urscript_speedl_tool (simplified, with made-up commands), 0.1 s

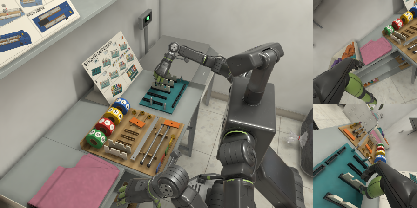R 28 935 1201, -23 97 4, -42 -6 -91, 16, tips 15 31 124, 24 62 125, 6 62 125, -10 42 64, -22 40 58. L -48 772 379, 1 100 0, 95 -1 -31, 96, tips 15 12 123, 21 -106 124, 4 -106 125, -13 -107 122, -28 -104 102. Base. Camera 1792, 0 68 73, 100 0 0

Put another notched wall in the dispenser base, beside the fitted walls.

right: speedl(in_tool([-0.024, 0.169, -0.109, 0.00, 0.00, 0.00]), a=5)
right: rq_move(213)
right: set_thumb([0.000, 0.000, 0.000])
right: set_index([0.000, 0.000, 0.000])
right: set_middle([0.000, 0.000, 0.000])
right: set_ring([0.000, -0.006, 0.010])
right: set_little([-0.001, -0.005, 0.009])
left: speedl(in_tool([0.000, 0.000, 0.000, 0.00, 0.00, 0.00]), a=5)
left: rq_move(0)
left: set_thumb([0.000, 0.000, 0.000])
left: set_index([0.000, 0.000, 0.000])
left: set_middle([0.000, 0.000, 0.000])
left: set_ring([0.000, 0.000, 0.000])
left: set_little([0.000, 0.000, 0.000])
set_base([0.000, 0.000, 0.00])
